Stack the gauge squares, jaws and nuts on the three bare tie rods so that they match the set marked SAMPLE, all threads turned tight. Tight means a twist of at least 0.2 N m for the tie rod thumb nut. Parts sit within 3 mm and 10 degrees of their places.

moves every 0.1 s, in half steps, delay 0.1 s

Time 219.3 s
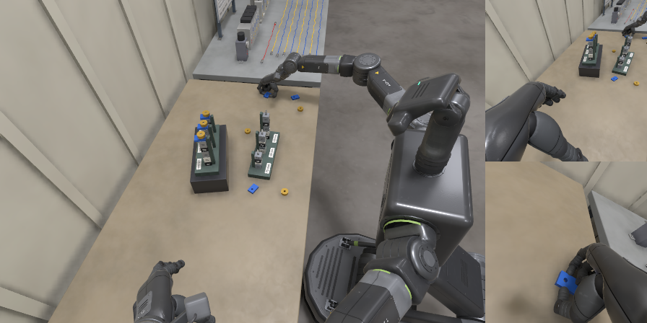C550 R508722533492599489416500555010t518529606i518564608m506544566r490540559l479540553e603664492 L463637287534590526560500420096t515512623i521394624m504394625r487393622l472396602e517643258

R498466497500512500500
R491448491500518500500m500501498r499501499l500501499
R481430477500524500500
R472424454500524500500
R468426434500524500500t499505497r500502499
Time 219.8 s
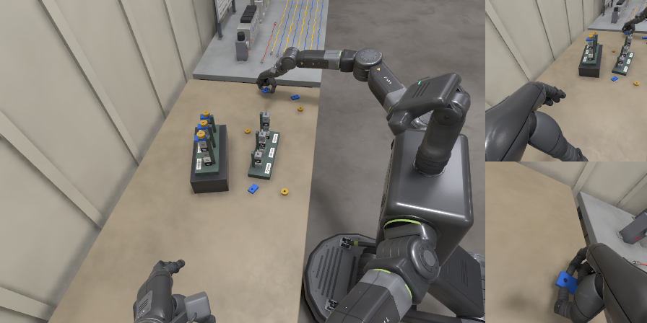C550 R506712531491599489424500566010t518529607i518564608m506545563r490542557l478541552e602658491 L463637287534590525560500420096t515512623i521394624m504394625r487393622l472396602e517643258

R467438420500524500500
R472448412500526500500
R474454405500526500500e473456480
R477460403500524500500e467458477
R479462399499524498500e461462474
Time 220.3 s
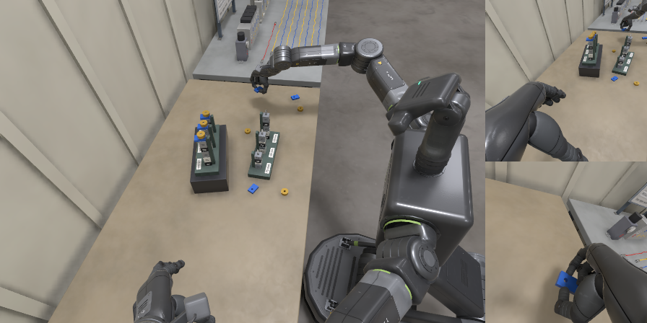C550 R497696509488599492442500581010t517529606i518564608m506545563r490543556l478541551e597646487 L463637287534590525560500420096t515512623i521394624m504394625r487393622l472396602e517643258

R484466398497524500500e456462470
R486468397498526501500
R488472398500526500500
R490474397499524498500
R493476397499524498500
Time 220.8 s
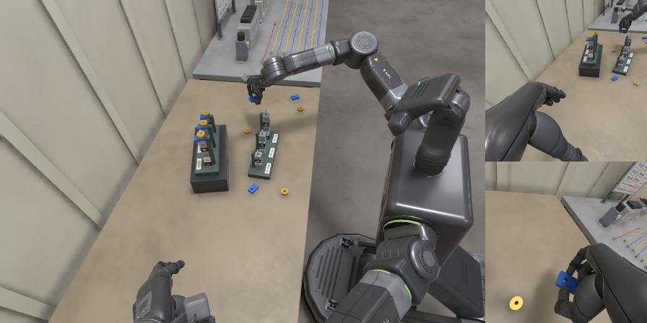C550 R492687482487599495463499593010t517529606i518564608m506545563r490543556l478541551e586636479 L463637287534590526560500420096t515512623i521394624m504394625r487393622l472396602e517643258

R496478397500524500500
R497482396500524500500
R500484394497524500500e446472435
R503486394497524500500
R506488395500524500500
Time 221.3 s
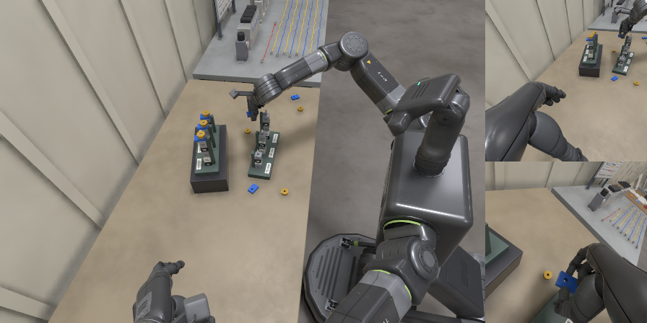C550 R490682453486599498485500599010t517529606i518564608m506545563r490543556l478541551e572628465 L463637287534590526560500420096t515512623i521394624m504394625r487393622l472396602e517643258

R510494394500524500500
R516500398499524498500
R522512408499524498500
R528526426500526500500
R523532454500524500500
